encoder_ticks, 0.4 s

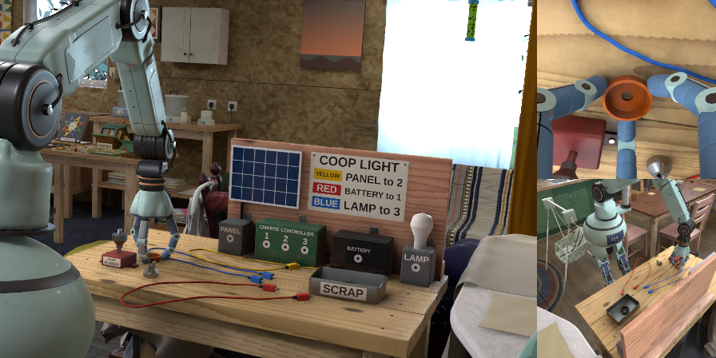R joints -16 53 85 -4 36 123, 530 158 15, 0 -1 -100, -23 -97 1, 40, tips 0 -27 147, 25 14 147, -24 14 146. Torso joints 291. Base. Camera -693 -761 431, 88 45 -15, 47 -88 6
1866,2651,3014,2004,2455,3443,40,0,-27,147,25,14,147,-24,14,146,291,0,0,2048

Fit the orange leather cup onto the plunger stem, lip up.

1866,2639,3019,2005,2461,3402,23,0,-18,144,14,8,142,-13,8,142,291,0,0,2048
